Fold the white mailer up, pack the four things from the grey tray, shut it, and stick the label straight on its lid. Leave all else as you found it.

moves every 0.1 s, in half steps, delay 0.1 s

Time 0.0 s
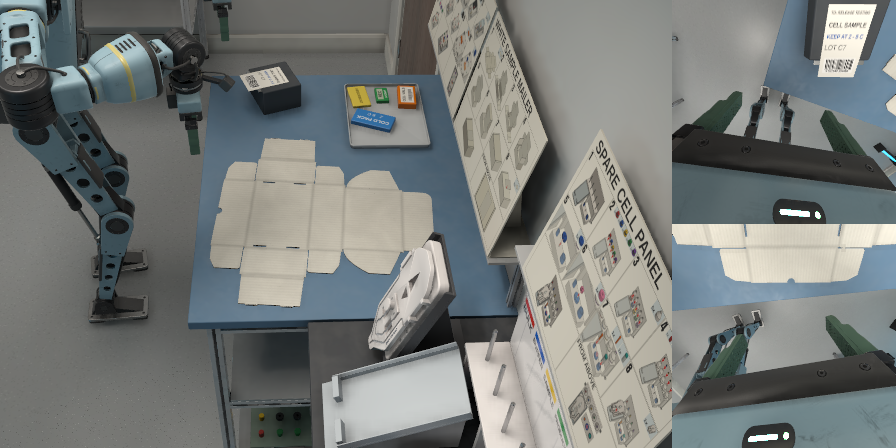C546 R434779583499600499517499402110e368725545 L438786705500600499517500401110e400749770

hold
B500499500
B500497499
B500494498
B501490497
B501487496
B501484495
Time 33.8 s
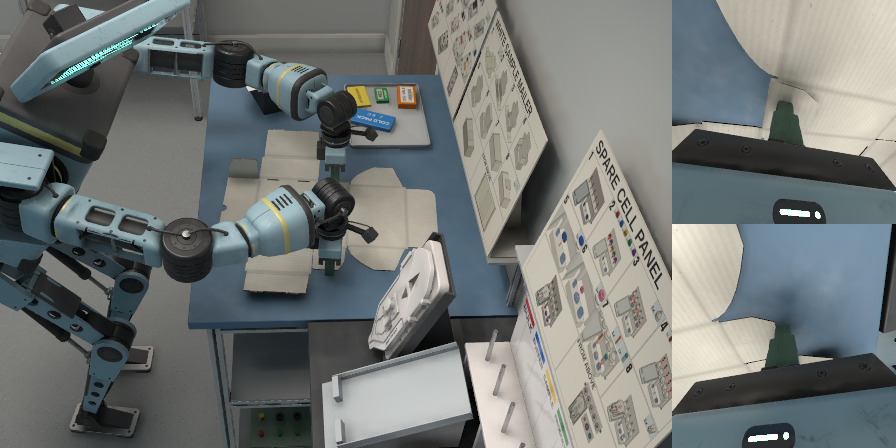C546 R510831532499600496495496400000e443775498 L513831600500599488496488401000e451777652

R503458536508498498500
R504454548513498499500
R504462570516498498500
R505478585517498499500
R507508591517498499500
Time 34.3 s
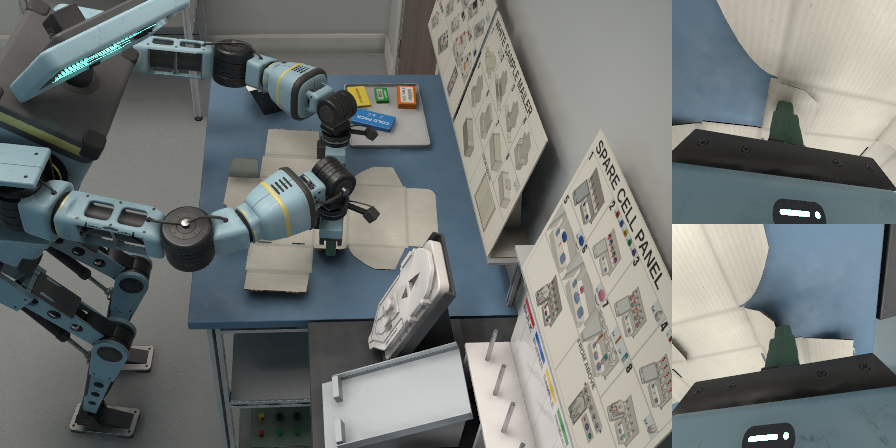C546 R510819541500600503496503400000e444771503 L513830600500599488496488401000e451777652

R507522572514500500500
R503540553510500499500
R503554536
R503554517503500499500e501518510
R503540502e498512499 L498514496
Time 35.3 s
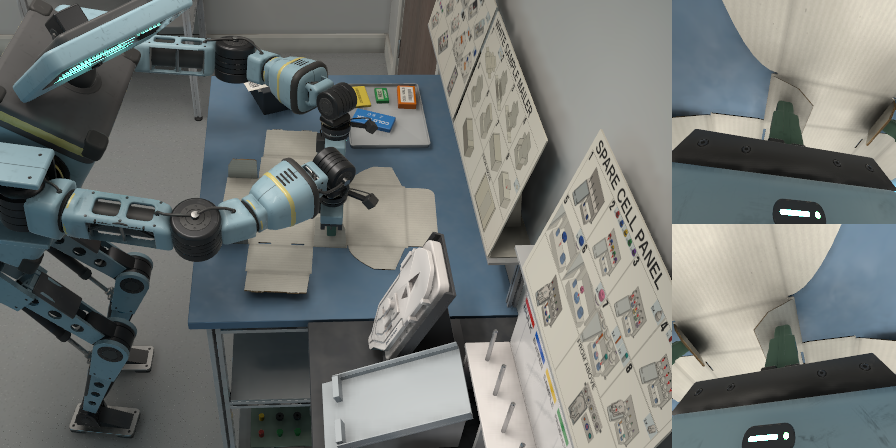C546 R510820555500599511496511401000e445771508 L512821601500599490496490401000e451772654

R494446491497498501500 L494444508503502499500
R479466496497484501500 L488464499499520497500
R458482498498468499500 L479482488496540492500e499490523
R443490498498456499500 L472488484495552489500
R435488497497448498500e489496452 L471486483493558488500
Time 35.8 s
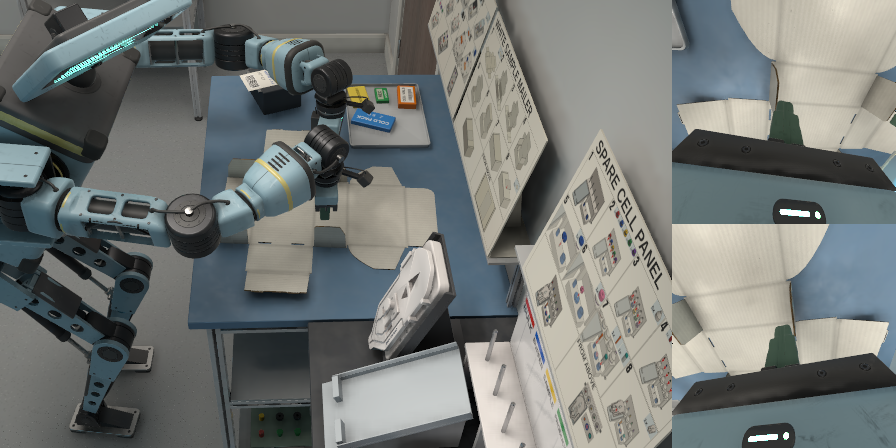C546 R504810554500600508512508401000e444768501 L508810601502599489476489404000e451768659

R432486498497446498500 L468488483493562488500
R431484499498446499500 L468488483493562488500
R431486499497444501500 L467488481492560490500
R432486498496444499500 L467488481491560489500
R432486498497444498500 L466490479492562487500
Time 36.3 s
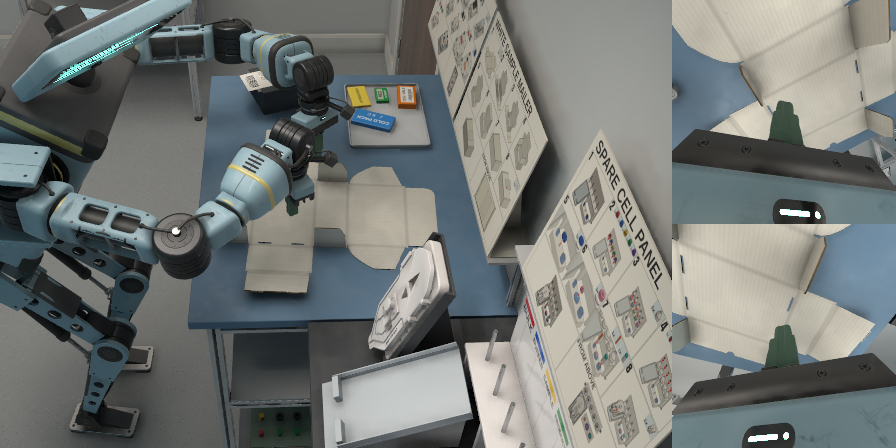C546 R486806553498600505560505420000e440768489 L500806596504598480426489433000e449770665

R431486499498444499500e487488469 L466490479492560487500
R432486498498444499500e485470468 L465494474491560489500
R432484498498444499500e486470471 L466500468489560488500
R432486498498444499500 L466514453486556488500
R432492498496446499500 L467528437482548488500
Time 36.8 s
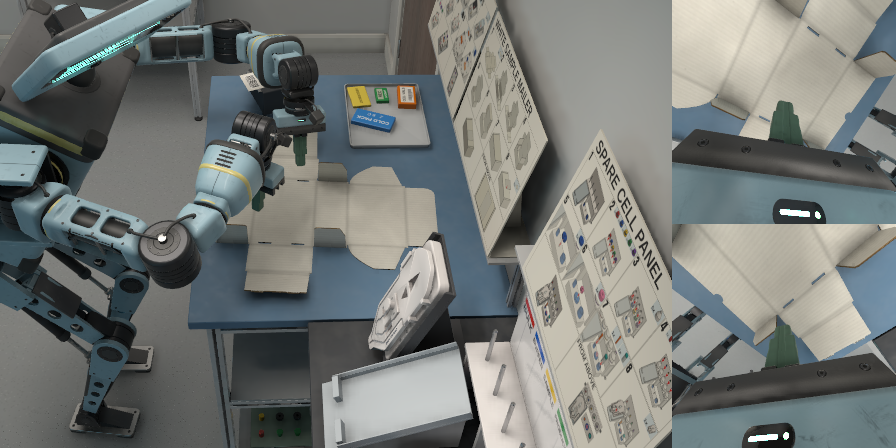C546 R467802552499600502592502461000e437763481 L490805588501595469401496485000e448774667

R436510498496450499500 L475546426480530494500e500538478
R445532499498456499500 L485558422479512498500e499542473
R465550498500474500500 L493558428480502501500
R486554500 L496548442483500501500
R496534502 L498526467
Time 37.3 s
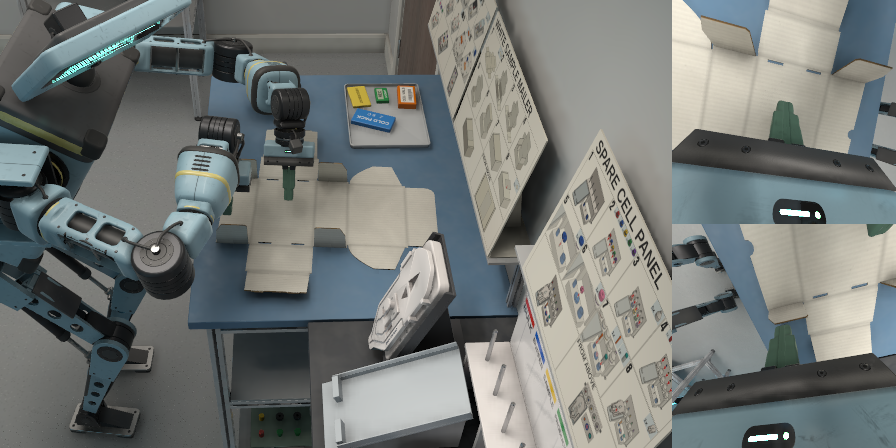C546 R454809552500600500600500496000e435768478 L485818569498588452400500504000e448785660

hold
L500500500
R500500500
hold
hold
hold
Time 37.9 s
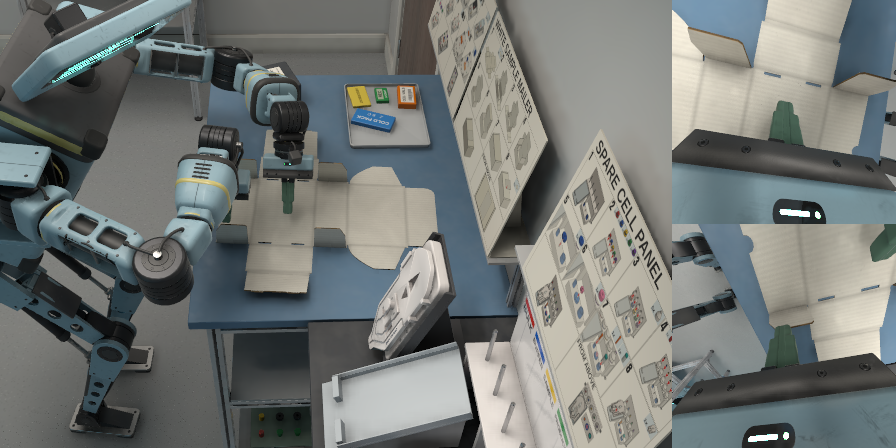C546 R454811552500600500600500496000e435769478 L485820566498587450400500504000e448786659

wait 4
R500500500500500500540 L500510500500500500540
R500500500500500500540 L498520499500500500540
R500500500500500500540 L498526499500500500540
R500500500500500500540 L498526499500500500540
R500500500500500500540 L498524499500500500530
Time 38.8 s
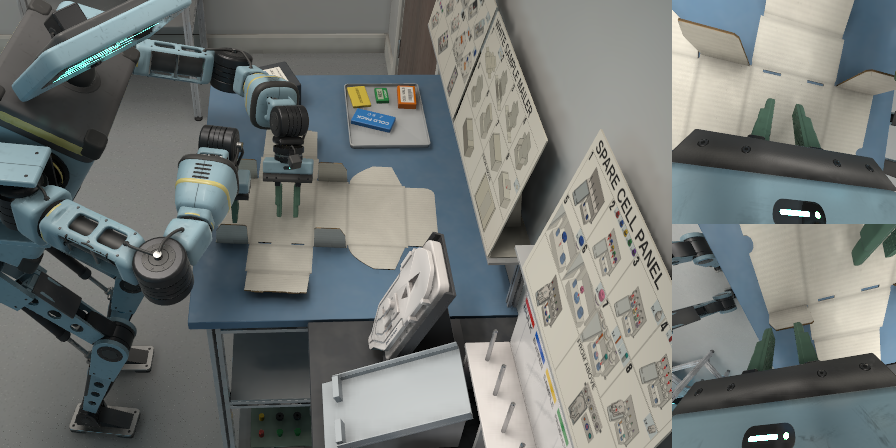C546 R454811552500600500600500496042e435769478 L485824566498587450400500504041e447788659

R500506500500500500537 L497522498
R503536502 L498524499
R509564504500498500500 L500526500
R517564504 L502526501
R521544502 L500524500
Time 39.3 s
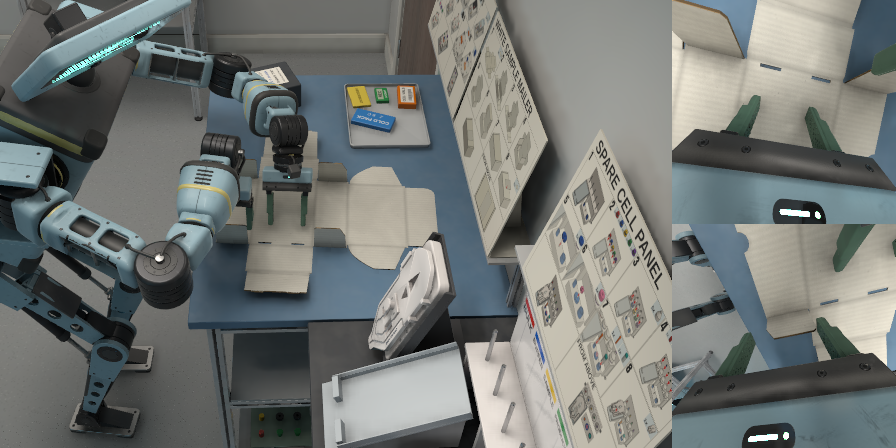C546 R455820552499600500600501497087e435775478 L485830566498587450400500504064e446791659

R523520501 L500524500500498500500
R524498499
R526480498e505482503
R531470497e507474507
R543466497
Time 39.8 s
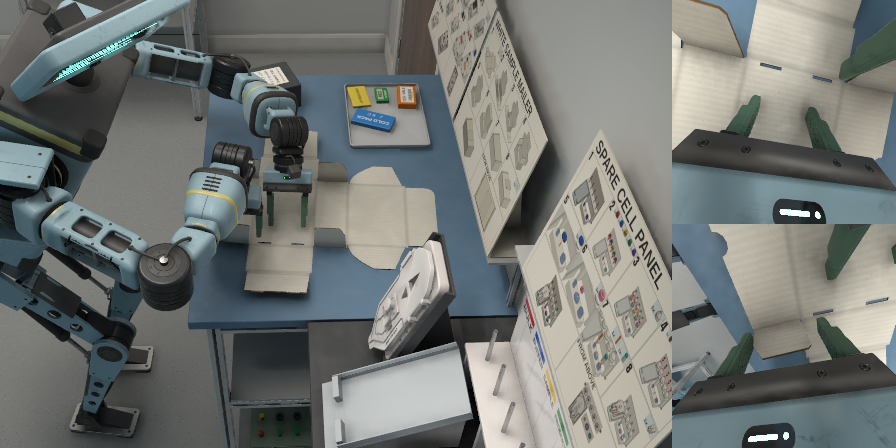C546 R460821553499600500600501497088e436773480 L485830566498586449400500504064e446792660

R552466498
R557472497
R564482494
R567494494
R567506494
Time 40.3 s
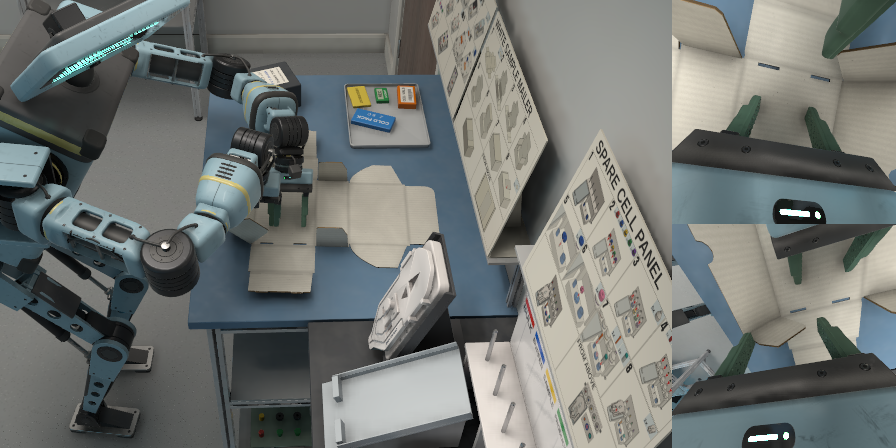C546 R472813553497600500600503497088e438769485 L485830566499586449400500503063e446792660

R564520494
R557528494 L497518501
R537530496 L496484499e505484503
L493444500e511464502
L494404498e513450502
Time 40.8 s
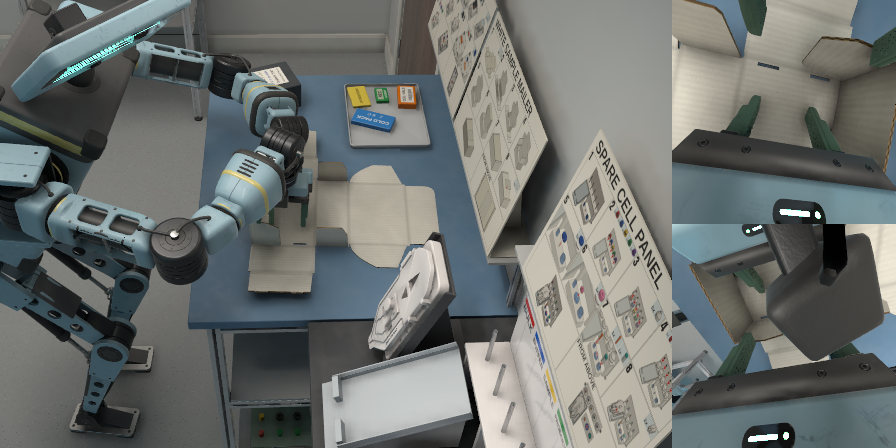C546 R484813552497600500600503496086e440769490 L484827566498586450400500503064e447789660

L487398501e512448503
L456422502
L426456503
L414498503
L424534502
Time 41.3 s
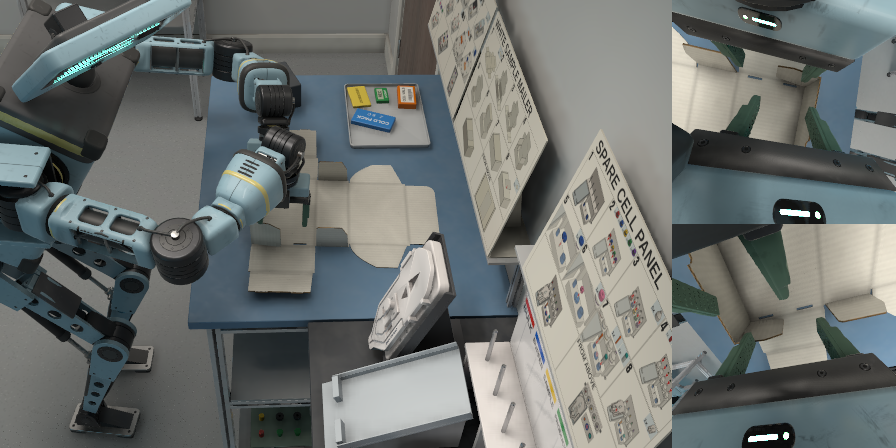C546 R484813552497600501600503496086e440769490 L473808566499587450400501503064e448782665

L454560501
L486564500
L500546500
L503522499
hold
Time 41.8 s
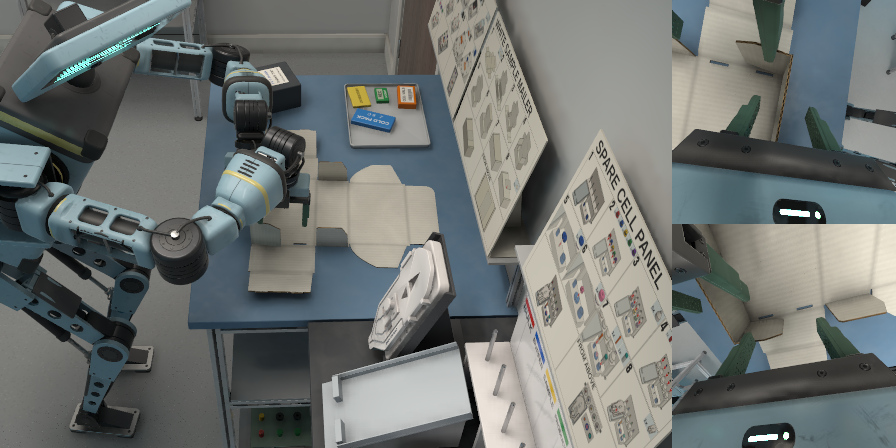C546 R484813552497600500600503496086e440769490 L464821567499587450400500503064e445790667

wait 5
L503502499
hold
hold
hold
L501500498500500500460
L501500498500500500460
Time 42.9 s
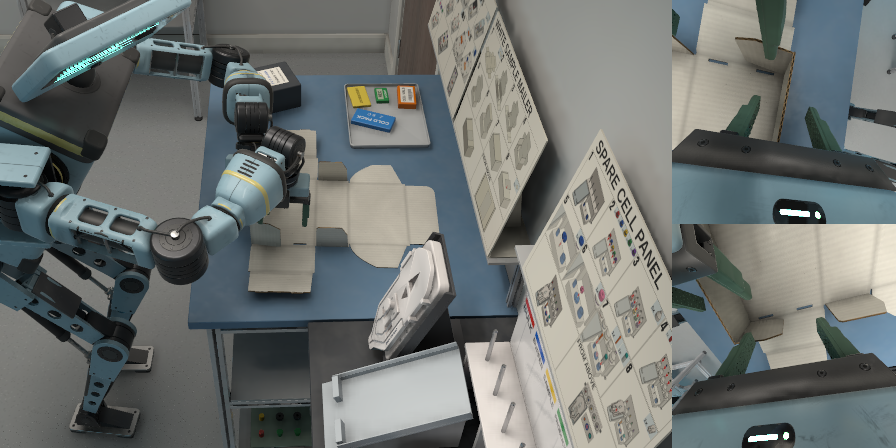C546 R484813552497600500600503496086e440769490 L464821567499587450400500503062e445790667

L503500499500500500460
L502500501500500500460
hold
hold
hold
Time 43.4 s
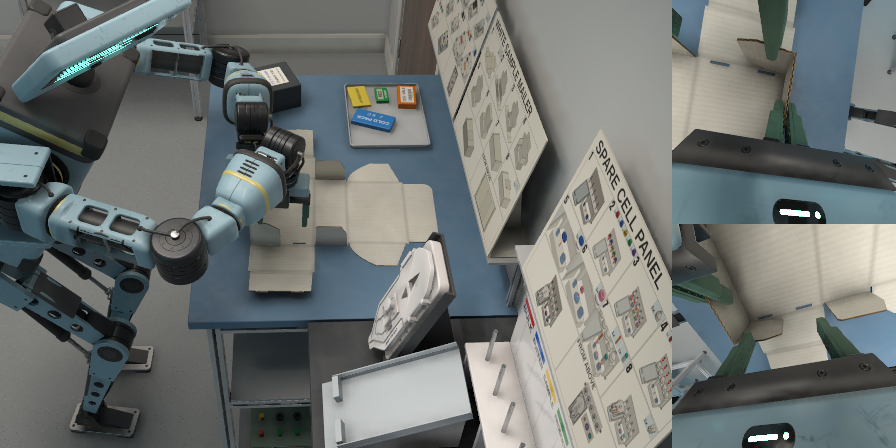C546 R484813552497600500600503497087e440769490 L465821567499586450400500502003e445790667

hold
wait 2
R511504498499498494500 L498502499
R527476499499496494500e503478509 L499504497
R559462498e508468524
R585474499 L500506500502500501500
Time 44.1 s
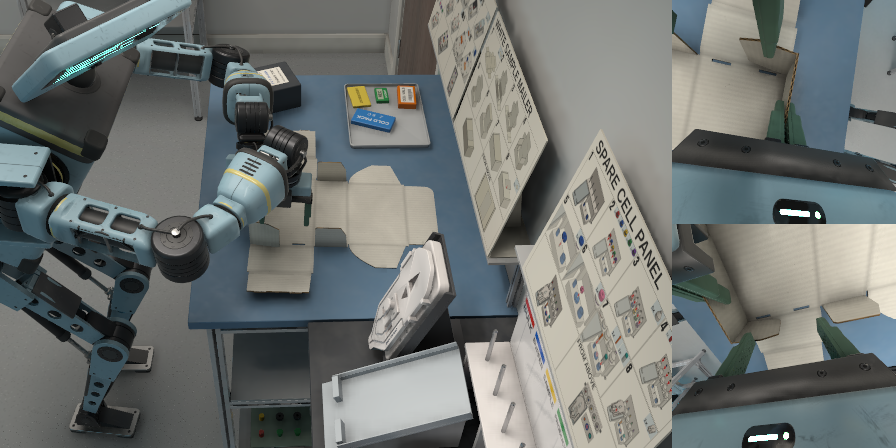C546 R488810552498600500600502498087e442765493 L465821566499586450400501503003e445790667

R598500498 L502506501
R593516497499500497500 L502508501
R583526498 L503510499
R559544498 L503510499502498501500
R530568498499500497500 L503512499
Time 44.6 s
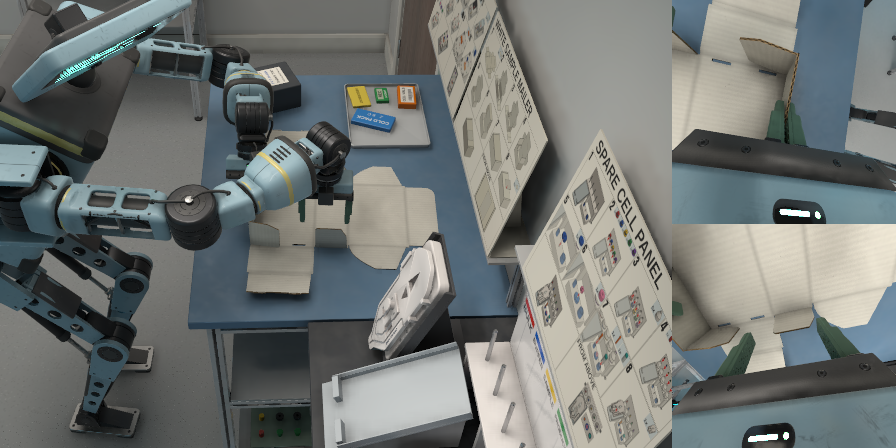C546 R510812552498600500600502498087e446765513 L465821566499586449400500503003e445790667

R504570498 L504514501
R488552499 L506514499
R483526501e494508469 L506516499
R480506501e496498471
R478486500
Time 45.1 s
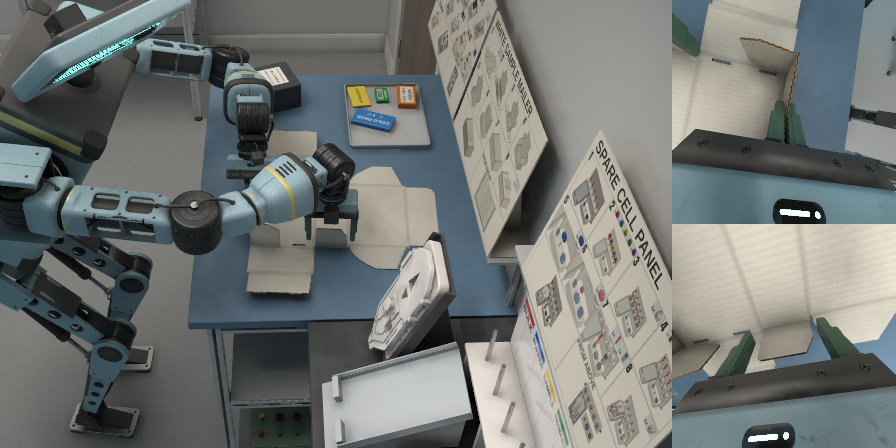C546 R509825551500600500600500498087e445771508 L465821566499586449400500503003e445790667

R477476499
R468470501
R457468503
R448472502 L506516499501496498500
R441482502 L507516500
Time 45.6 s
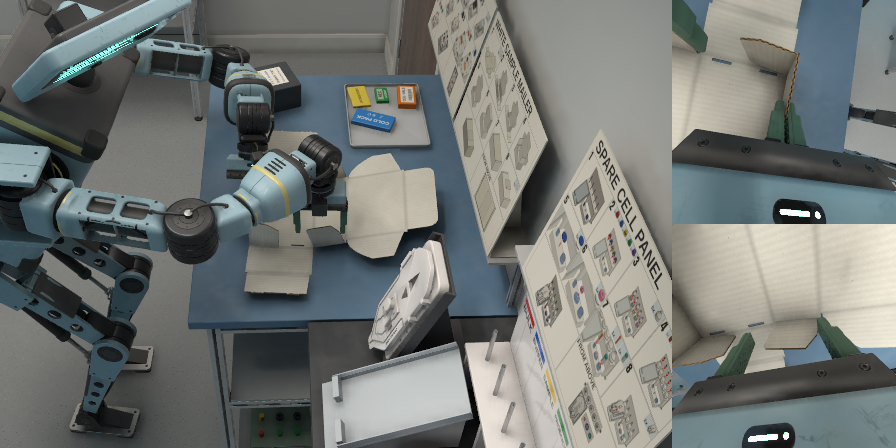C546 R502816551502600500600498498088e443768499 L465821566498586449400499504003e445790667

R437494501
R436504503
R440516503
R446528502e489510473
R460530499
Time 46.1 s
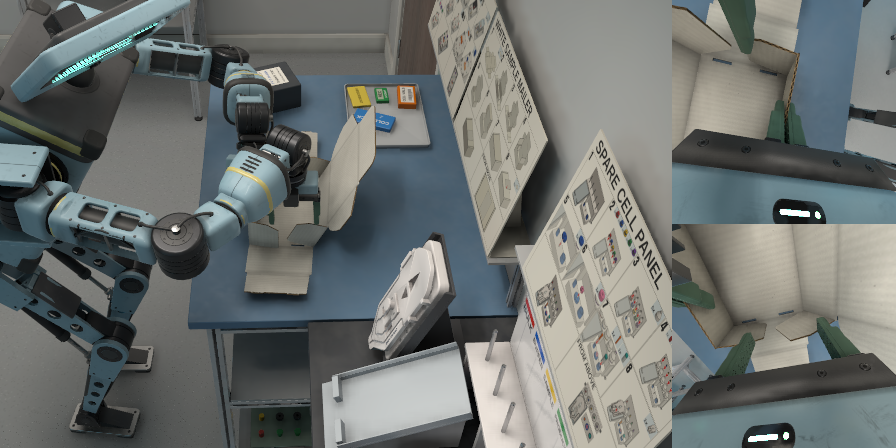C546 R488812552504600500600496498087e440768489 L465821566498586449400500503003e445790667

R478530500
R483528503
R486528503
hold
hold
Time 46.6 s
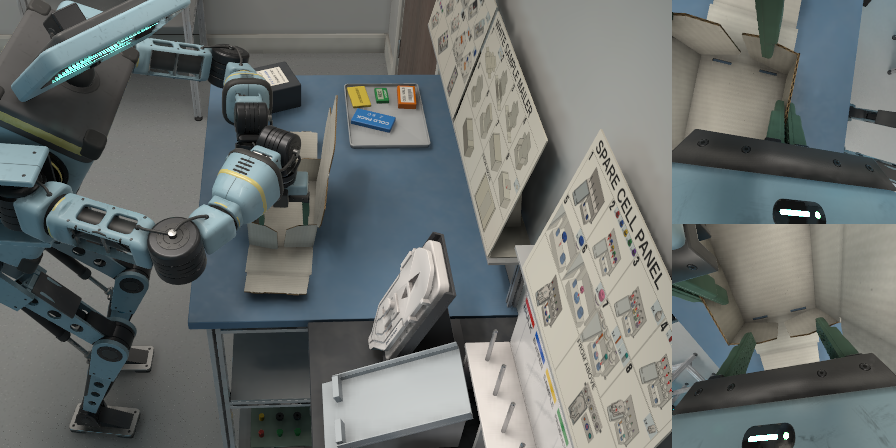C546 R485812551503600499600497498085e440767488 L464821566499586449400501503003e445790667

hold
R492528502503500507492 L510516499502496501514
L510516499502496501511
R499526502
hold
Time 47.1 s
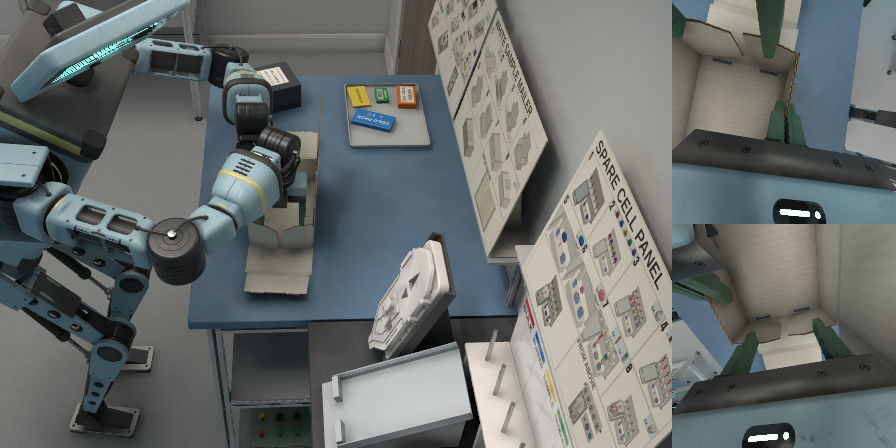C546 R484813552501600500600499499076e440768488 L465821566499586449400500503003e445790667

hold
hold
L501492498
L498460499500500500500e508472498
L498430503502500501500
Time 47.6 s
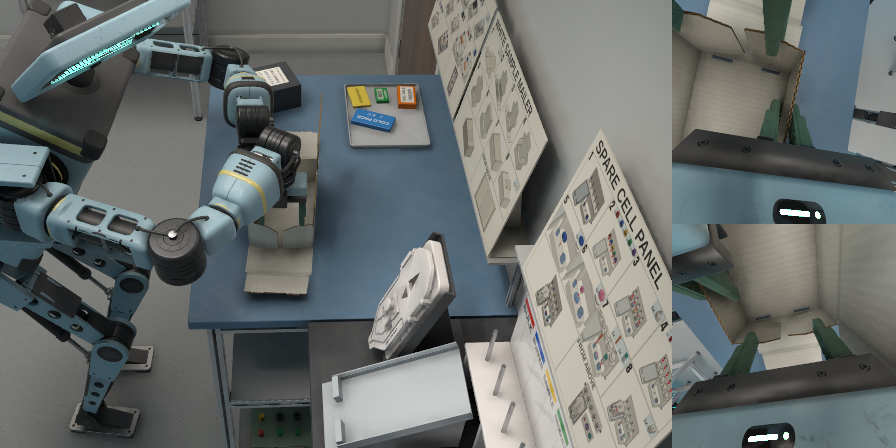C546 R484813552501600500600499499077e440768488 L465821566499587450400500502014e446788666

L503422521508488506500
L508432542516474508500
L514454562524460511500
L517480576528452512500
L518490584530450513500
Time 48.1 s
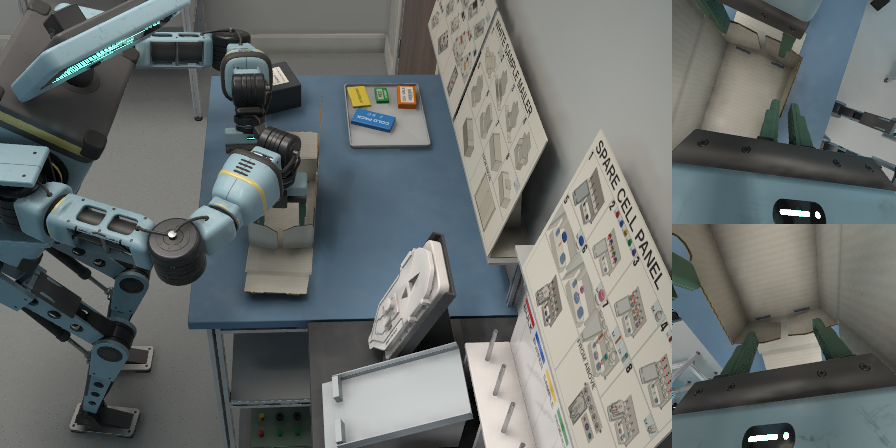C546 R484813552501600500600499499077e440768488 L466804577504593463402495479014e447775670

L520490585532448514500e496458524
L520490585530446513500
R499526502501500503500 L520490585527446513500
L523492588524446511500e490470529
L528494591519444511500e484456538
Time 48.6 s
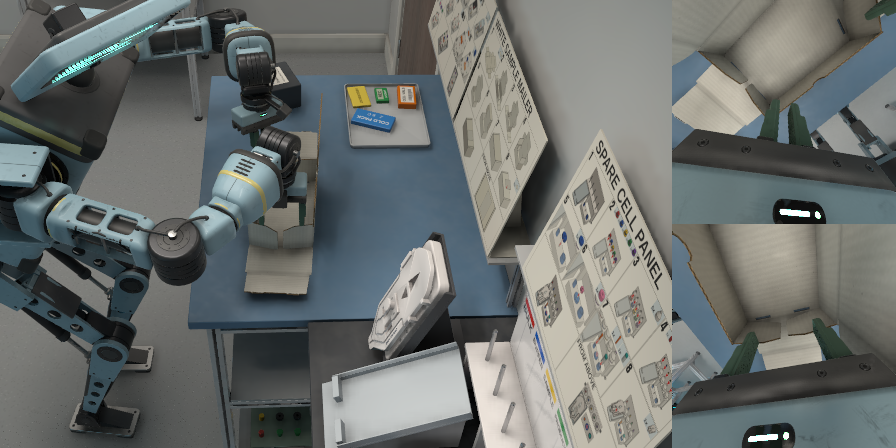C546 R484813552501600500600499499077e440768488 L471801600503600491425496433014e445766677

L534496593514440507500e479466546
L539498593507440504500
L543502594503440502500
L543500591502442501500
L537500575503452499500
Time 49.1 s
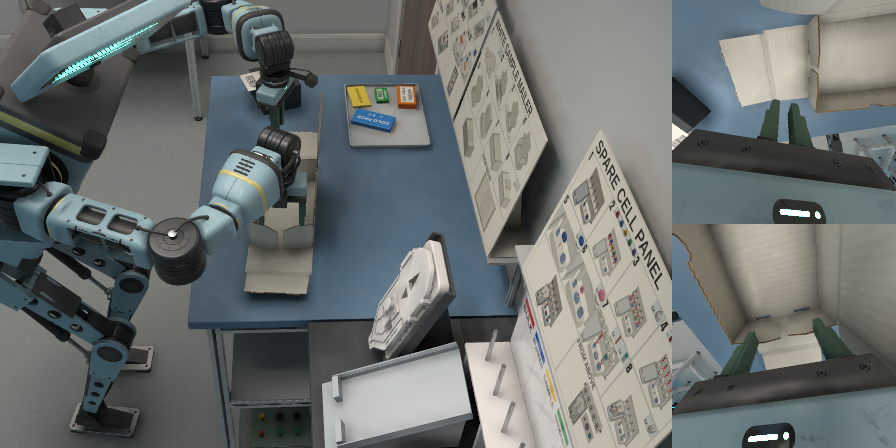C546 R484813552501600500600499499077e440768488 L480800626500600501473501404014e439762690

L528502555503464499500
L518502531500480500500
L508502513500492500500
L505502503
hold
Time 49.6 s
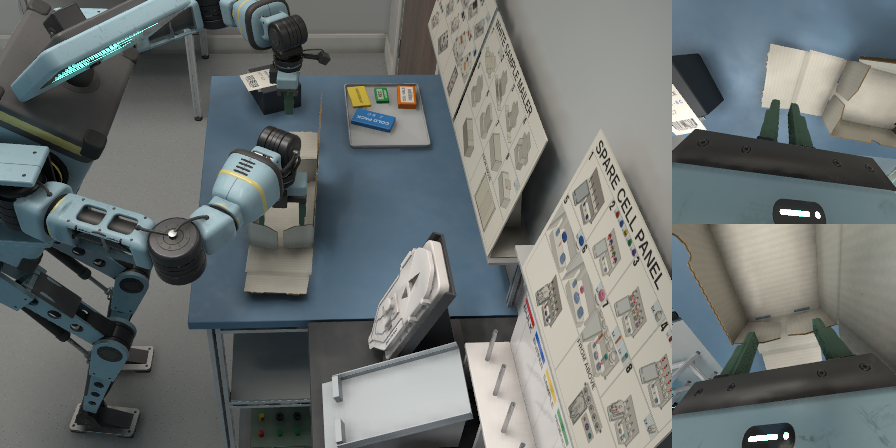C546 R484813552501600500600499499077e440768489 L485800636500600501496501400014e437763693

hold
L503504507500500500486
L504514537e486502522
L508528568e471506540
L510548574
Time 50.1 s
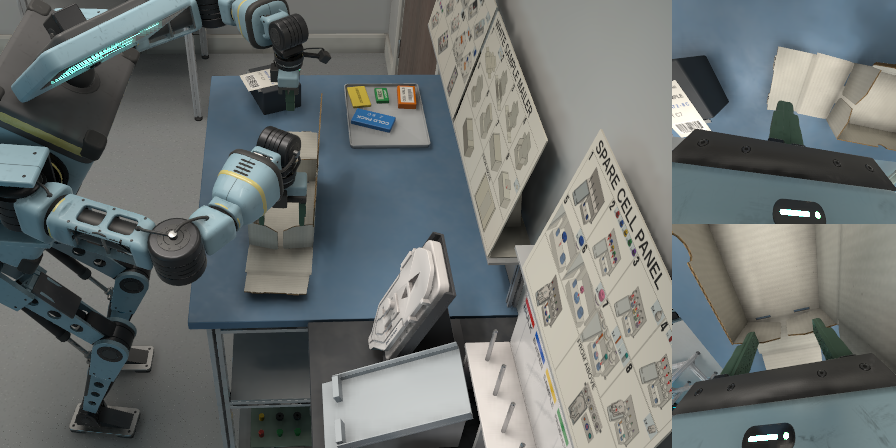C546 R484813552501600500600499499077e440768489 L485803644500600502496502400000e433763698

L509564562
L505578532
L504584508
L503586495
L501578491
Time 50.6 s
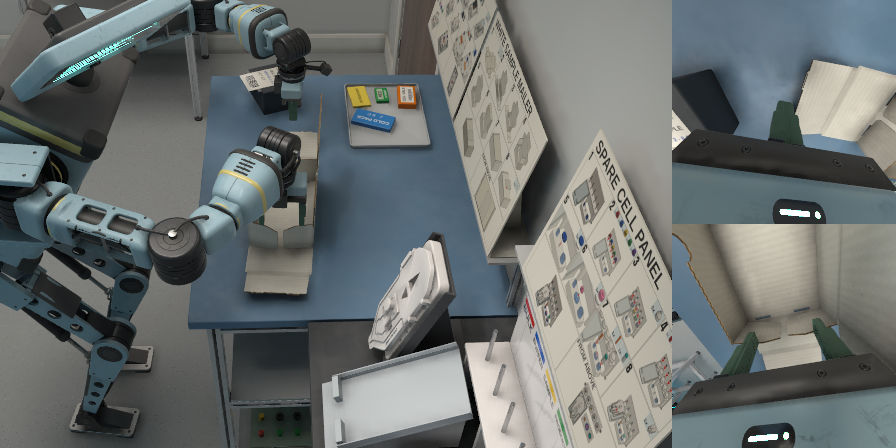C546 R484813552501600500600499499077e440768489 L486823651500600501496501400000e429772702

L499552483e504516493
L501516474e511502488
L502484472e514488486
L501464477e513482487
L500452471
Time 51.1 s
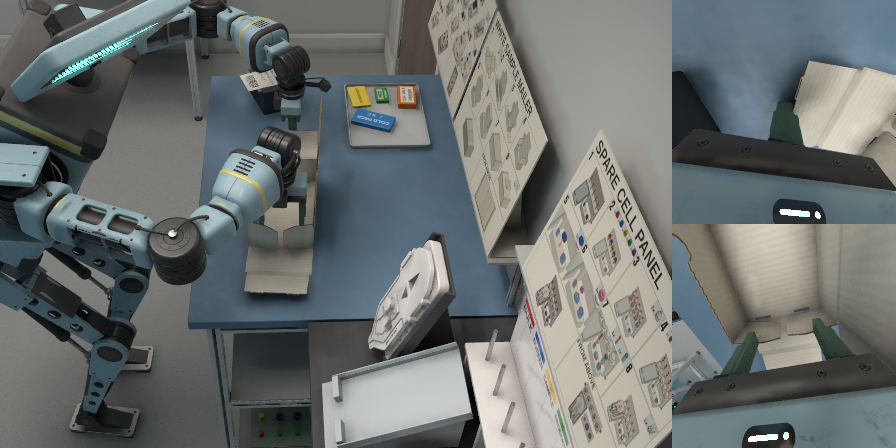C546 R484813552501600500600499499077e440768489 L486826646500600502496502400000e431772700

L500448464
L500444457
L499442447
L499446437
L499456432
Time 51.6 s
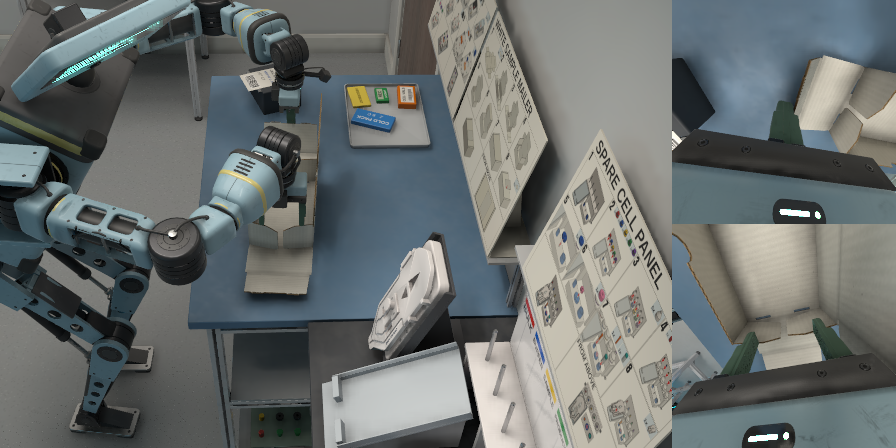C546 R484813552501600500600499499077e440768489 L485811634500600502496502400000e437767692

L500470435
L500480442
L501490462
L502498482
L503502495
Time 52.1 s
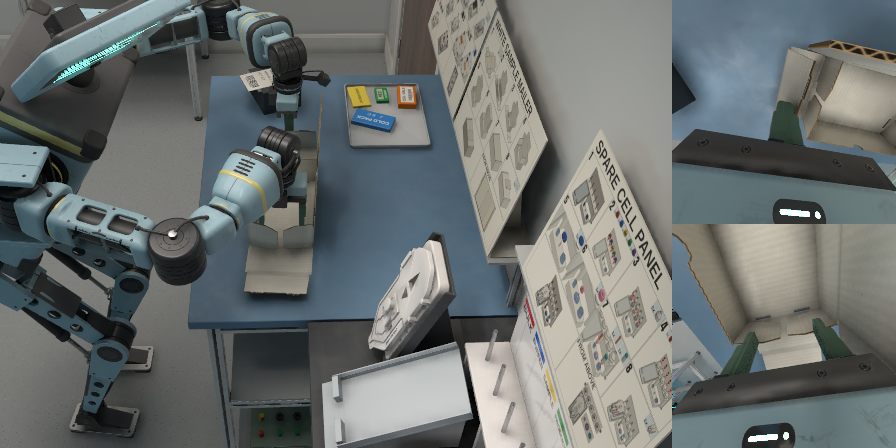C546 R484813552501600500600499499077e440768489 L485805622500600502496502400000e442765684

hold
hold
L503512509483500501540e483506532
L503520517466500501540e471524555
L503524492460500502540e473538544
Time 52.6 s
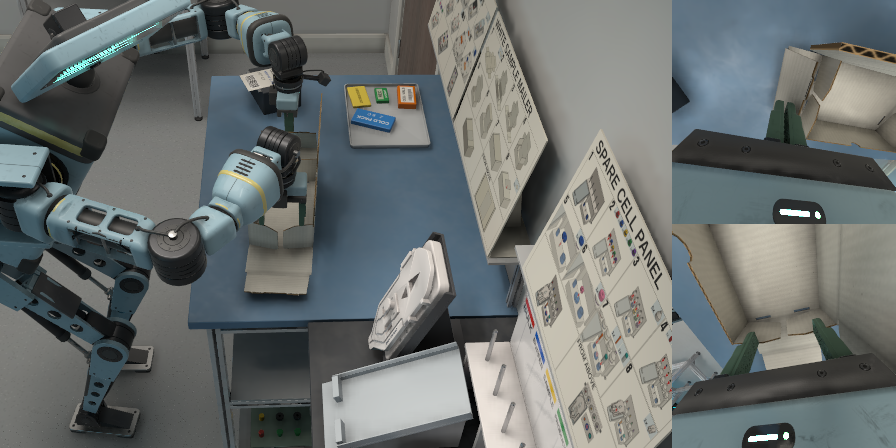C546 R484813552501600500600499499077e440768489 L485807623500599490496490401018e439767690

L501524452462500503540e488538514
L498522427467500502532e503532492
L498520424476500501500e511528481
L498514424487500501500e518518466
L499510430498500499500e524506453
